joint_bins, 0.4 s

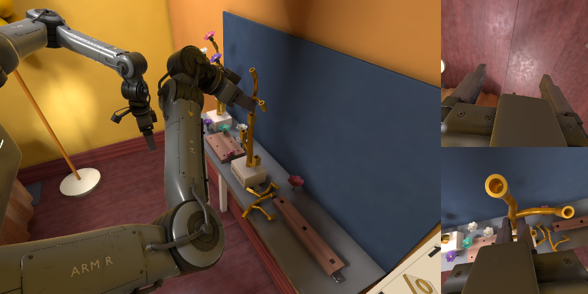R joints 57 -4 -64 87 29 -96 37, 614 99 296, 77 -3 -64, -5 -100 0, 13. L joints 91 75 -112 120 -71 -10 134, 350 382 69, 0 0 -100, 0 -100 0, 94. Torso joints 416. Base. Camera 304 -388 616, 32 70 -64, 90 -43 -3

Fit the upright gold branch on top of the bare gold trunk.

124 130 124 128 129 134 130 0 128 128 128 128 128 128 128 255 128 128 128 128
